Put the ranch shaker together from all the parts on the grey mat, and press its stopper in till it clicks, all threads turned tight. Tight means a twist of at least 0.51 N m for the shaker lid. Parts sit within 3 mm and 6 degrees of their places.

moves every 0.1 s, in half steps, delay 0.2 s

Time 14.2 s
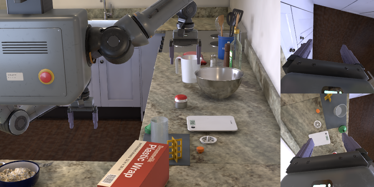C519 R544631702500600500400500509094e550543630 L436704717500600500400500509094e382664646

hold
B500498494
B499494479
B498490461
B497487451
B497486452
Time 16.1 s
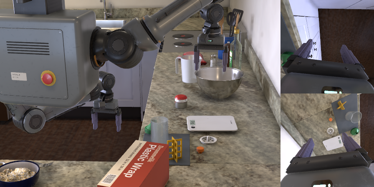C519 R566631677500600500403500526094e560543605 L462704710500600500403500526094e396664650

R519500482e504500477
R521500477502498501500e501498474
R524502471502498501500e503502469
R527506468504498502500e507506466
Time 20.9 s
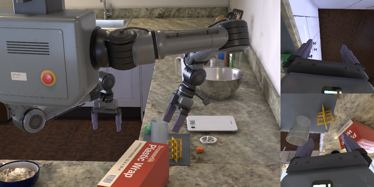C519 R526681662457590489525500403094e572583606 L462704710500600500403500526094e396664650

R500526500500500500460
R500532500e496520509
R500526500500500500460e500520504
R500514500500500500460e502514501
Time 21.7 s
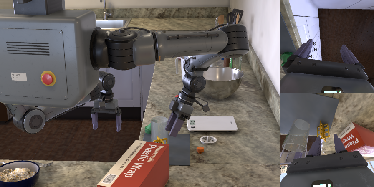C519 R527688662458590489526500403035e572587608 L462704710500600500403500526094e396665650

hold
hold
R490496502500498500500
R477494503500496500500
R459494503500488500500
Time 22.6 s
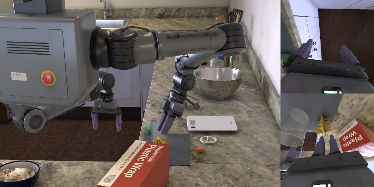C519 R517688663459590484536500407020e571587613 L462704710500600500403500526094e396664650

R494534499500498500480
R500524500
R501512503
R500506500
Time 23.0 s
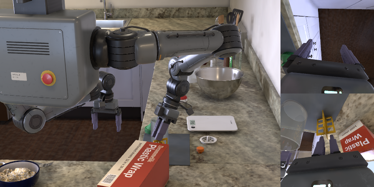C519 R513694663460590482541500409020e569590620 L462704710500600500403500526094e396664650

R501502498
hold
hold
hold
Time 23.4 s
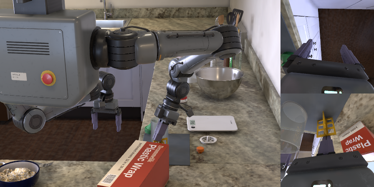C519 R513696663460590482541500409002e569590621 L462704710500600500403500526094e396664650

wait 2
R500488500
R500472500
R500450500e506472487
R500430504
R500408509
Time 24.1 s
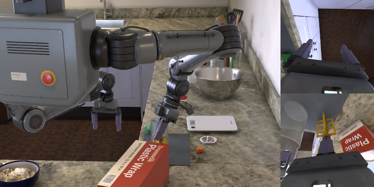C519 R513693663460590482541500409002e569589619 L462704710500600500403500526094e396664650

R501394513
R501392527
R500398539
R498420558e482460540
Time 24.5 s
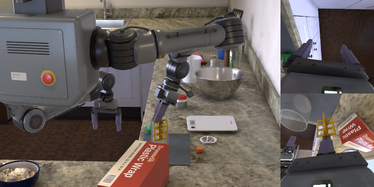C519 R513673665460590483541500409002e570581615 L462704710500600500403500526094e396664650

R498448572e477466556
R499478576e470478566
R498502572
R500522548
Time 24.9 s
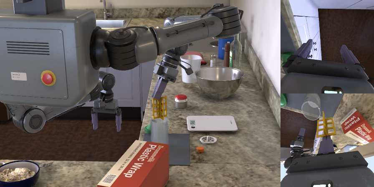C519 R513657674460590482541500409002e567574622 L462704710500600500403500526094e396664650

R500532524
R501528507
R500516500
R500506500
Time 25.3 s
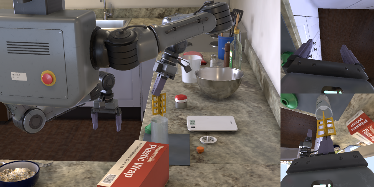C519 R513659688460590482541500409002e563574632 L462704710500600500403500526094e396664650

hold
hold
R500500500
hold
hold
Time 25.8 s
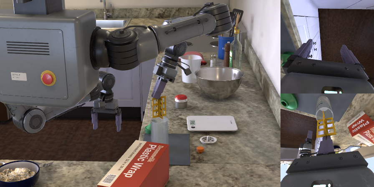C519 R513661688460590482541500409002e563575632 L462704710500600500403500526094e396664650

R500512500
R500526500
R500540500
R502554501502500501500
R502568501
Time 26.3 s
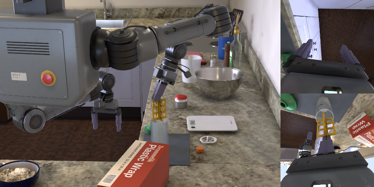C519 R513664688460590482541500409002e563576633 L462704710500600500403500526094e396664650

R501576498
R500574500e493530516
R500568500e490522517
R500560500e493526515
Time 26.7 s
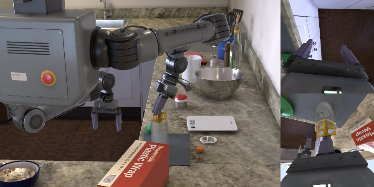C519 R513680688460590482541500409002e562583636 L462704710500600500403500526094e396664650

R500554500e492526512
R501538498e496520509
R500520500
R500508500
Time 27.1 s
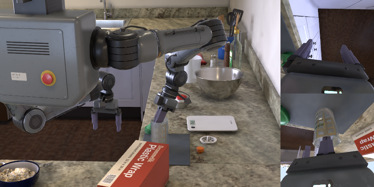C519 R513692688460590482541500409002e560589639 L462704710500600500403500526094e396664650

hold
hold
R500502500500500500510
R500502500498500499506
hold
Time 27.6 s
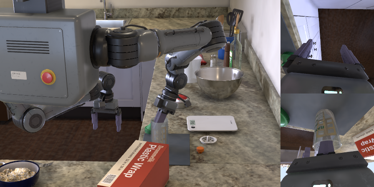C519 R513695688460590483541501409002e559590640 L462704710500600500403500526094e396664649

hold
hold
hold
R502492501
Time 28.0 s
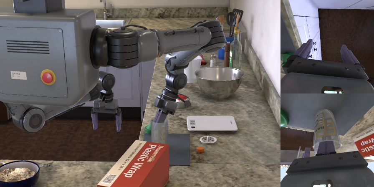C519 R513695688460590482541500409005e559590640 L462704710500600500403500526094e396664649

R502478501
R502458501
R504438502
R511436505500498500521
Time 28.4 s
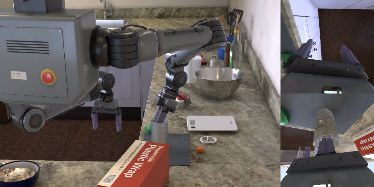C519 R514692688460590482541500409005e560589640 L462704710500600500403500526094e396664649

R525450507501500498500
R549476513504500491500
R582504524507500484500
R605526530510500478500e492490507
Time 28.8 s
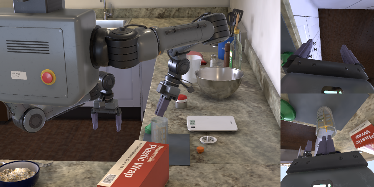C519 R518680689462591483541500409005e562583636 L462704710500600500403500526094e396664649

R617538533512498473500e494500508
R623546534515498467500e498522504
R623552534516500465500
R613558531513500471500
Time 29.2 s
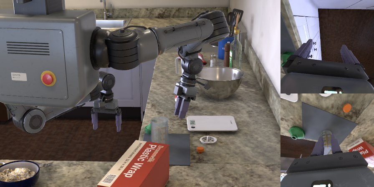C519 R538685695476596489542500409026e561582637 L462704710500600500403500526094e396665650

R599560529509500480500e490546517
R574560520507500485500
R543556511504500491500
R522542505
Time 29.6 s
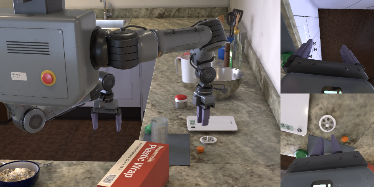C519 R565698702497600498542500409026e560589639 L462704710500600500403500526094e396664650

R507526503
R502512501
R500506500
hold
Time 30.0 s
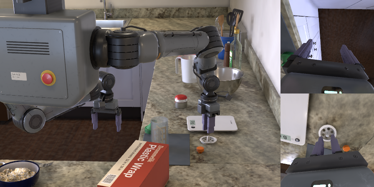C519 R569706703500600500542500409026e557595642 L462704710500600500403500526094e396664650

hold
hold
hold
R500512500
R501524498
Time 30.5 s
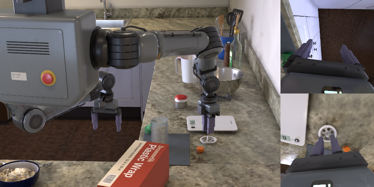C519 R569707703500600500542500409026e557596642 L462704710500600500403500526094e396664650

R501532498
R500536500500500500474
R500528500
R500514500
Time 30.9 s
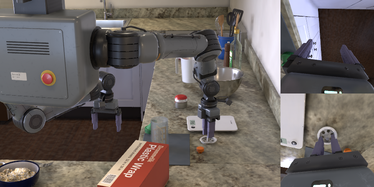C519 R569712703500600500542500409026e556599643 L462704710500600500403500526094e396664650

R500504500
hold
R500500500
hold
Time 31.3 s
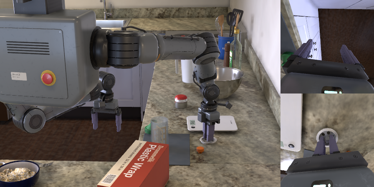C519 R569715703500600500542500409012e555601644 L462704710500600500403500526094e396664650

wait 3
R500488500
R498472499
R488450497
R475432493
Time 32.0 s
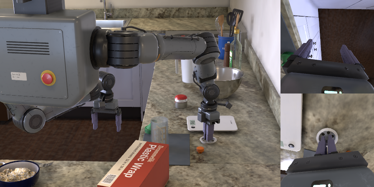C519 R569714703500600500542500409011e555601644 L462704710500600500403500526094e396664650

R451420487
R431414482e525444469
R418418478
R411424478
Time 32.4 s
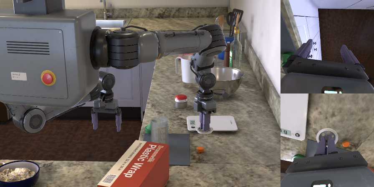C519 R565702702500600500542500409011e560592638 L462704710500600500403500526094e396664650

R408430476
R406434475
R402440474
R401450475e490472513
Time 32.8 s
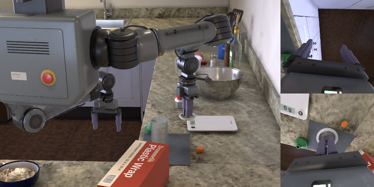C519 R544683697500600500542500409011e563583633 L462704710500600500403500526094e396664650

R413470478
R429492481e486484522
R453518488e485490524
R476532494e490500517
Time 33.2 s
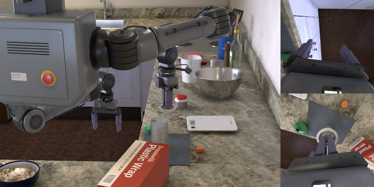C519 R524672691500600500542500409011e562577634 L462704710500600500403500526094e396665650

R492528499
R498516499
R500506500
hold
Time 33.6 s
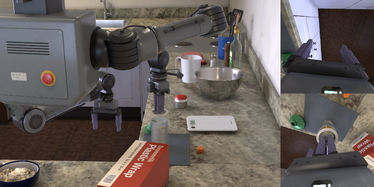C519 R517677690500600500542500409011e560577638 L462704710500600500403500526094e396664650

R500502500
hold
hold
hold
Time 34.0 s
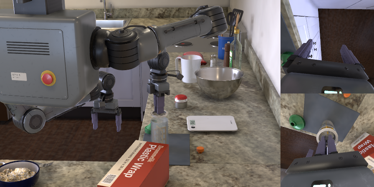C519 R517678690500600500542500409011e560578638 L462704710500600500403500526094e396664650

R500510500501500498500
R500522500500500496500
R500526500
R500524500
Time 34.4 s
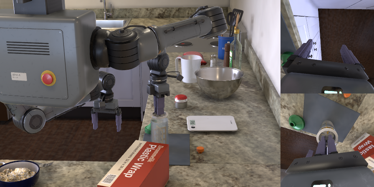C519 R517679690500600500542500409011e560578639 L462704710500600500403500526094e396664650

R500520500
R500512500
R500506500
hold
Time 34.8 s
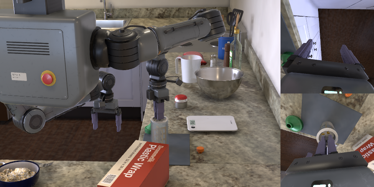C519 R517684690502600500542499409011e559581641 L462704710500600500403500526094e396664650

hold
R500502500500500500514
hold
hold
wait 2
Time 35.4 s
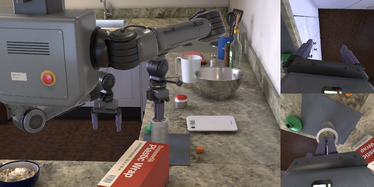C519 R517685690501600500542499409012e559581641 L462704710500600500403500526094e396664650

R500498500
R500496500 L503498503501504498500
R500494500 L512496508505514494500
R500490500 L524494515513530486500
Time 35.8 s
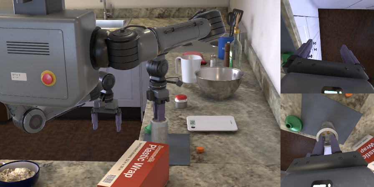C519 R517685690502600500542499409025e559581641 L462704710500600500403500526094e396664650

R500482500 L535492520523548478500
R500500500500500500540 L498500499499498502500
R500502500500500500540
R500502500500500500540 L496500498497494503500
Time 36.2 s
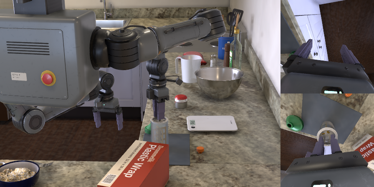C519 R517683690502600500542499409025e559581640 L464703713506600505408504539094e396665649

R500502500500500500540
R500500500500500500540 L502496501500498500500
R500500500500500500540 L503498499
R501500498500500500534
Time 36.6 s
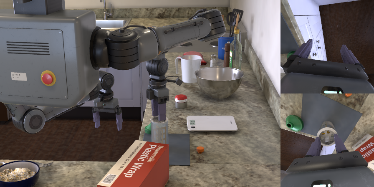C519 R517684690501600500542499409053e559581640 L464703712505600504407503536094e396665649

hold
hold
hold
L502500501501502498500
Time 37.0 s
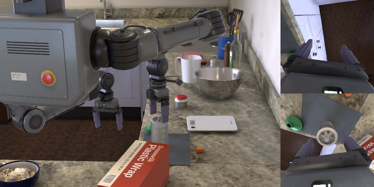C519 R517683689501600500542499409094e559581640 L464703712505600505407503536094e396665649

L505502502503504497500
L512504503506508496500
L518504508510514493500
L524502511513518491500
L528502510517520488500
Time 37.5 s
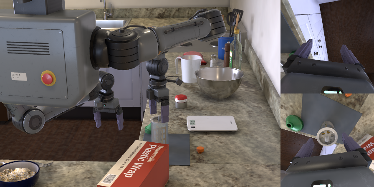C519 R517683689501600500542499409094e559581640 L465703713507600507408504539094e396665649

L533502508519524487500
L541500507521530483500
L549496504522534479500
L556492497525536478500
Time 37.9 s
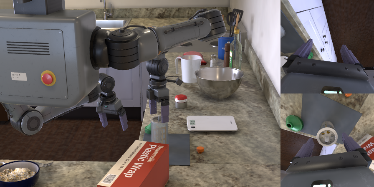C519 R517684689501600500542499409094e559581640 L472704715517597517416506554094e394666648

L563488487527540475500e482506496
L565484477528544473500
L567480464528548471500
L571474449527552468500
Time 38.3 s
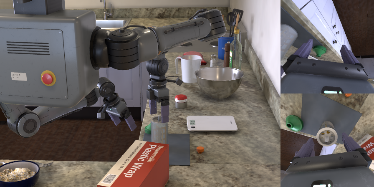C519 R517683689501600500542499409094e559581640 L484702714539588526436506576094e391667647

L570470433527554464500
L564464417524554461500e476508489
L557458398523556458500
L546452383522558455500
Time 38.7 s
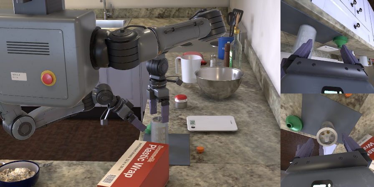C519 R517684689501600500542499409094e559581640 L498698706564573524465499594094e387668644

L533448372525560454500
L515448375537562453500
L501456402556558457500
L492476446572544467500e462492544
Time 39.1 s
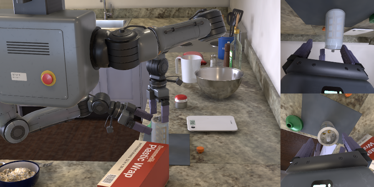C519 R517683689501600500542499409094e559581640 L509688682589545501506486599094e382670642

L491494487581532475500e463486558
L489506510583522481500e466484561
L486512520584518483500e465480559
R500500500 L480514524584518485500e466476557
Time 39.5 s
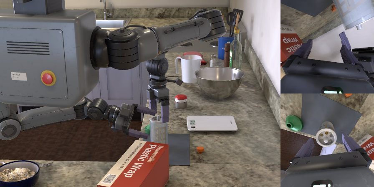C519 R517683689501600500542499409094e559581640 L509680665595524480531433567094e374669650

L479514528582518484500e466474555
L476516529581518486500e466474551
L472516529578516487500e466472546
L472514529576516486500e465470543
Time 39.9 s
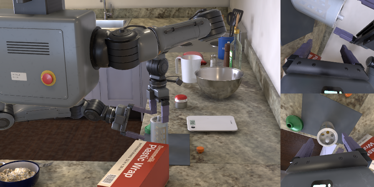C519 R517684690501600500542499409094e559581640 L505683670595524481526404508094e366664663

L468516532574514487500e468470542
L466514533568514489500e468470538
L466512531566514490500e470470533
L466510531561512490500e473470530
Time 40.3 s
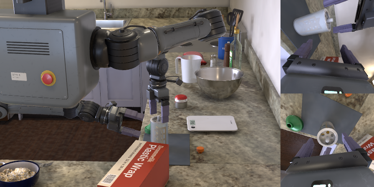C519 R517684690501600500542499409094e559581640 L500686676596525484516411456094e359657673

L466510531558512493500e472470527
L467510529553510493500e474472523
L468506527549510494500e478474521
L471506524545508494500e479476517
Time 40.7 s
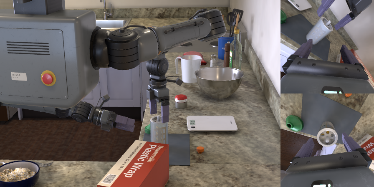C519 R517683690501600500542499409094e559581640 L492689683596525487504442418094e352650680

L474504523537508495500
L476504520532506497500
L479502517528504497500
L483502512523504497500
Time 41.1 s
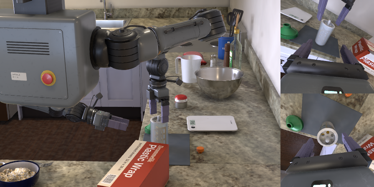C519 R517684690501600500542499409094e559581640 L485690689596525489495476403094e347645684

L489500510519504497500
L492500507512502499500e496488509
Le499492508
L497500501
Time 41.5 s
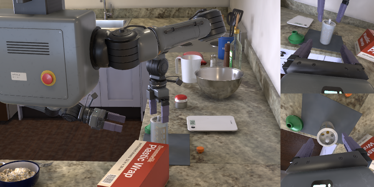C519 R517684690501600500542499409094e559581640 L480691692597525491491498400094e345643685

hold
L500500500
hold
R500496500
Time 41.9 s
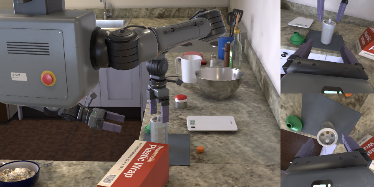C519 R517684690501600500542499409094e559581640 L480691693597525491491500400094e344642686

R500486500 L504500500
R500474504 L510498498
R499464517500496500500 L519498497
R495468535498488499500 L527500499
R494486563497476501500 L534502498
